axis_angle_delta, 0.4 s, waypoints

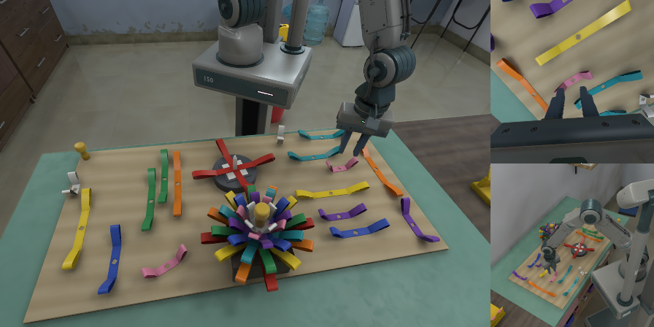R 320 411 93, 0 -1 -100, 12 -99 0, 26. Base. Camera 866 318 545, -64 -22 -74, -36 93 4

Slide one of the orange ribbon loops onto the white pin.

position: -4.8 9.6 -2.9; rotation: 0.02 0.01 1.00 25.7
base: 0.0 0.0 0.0
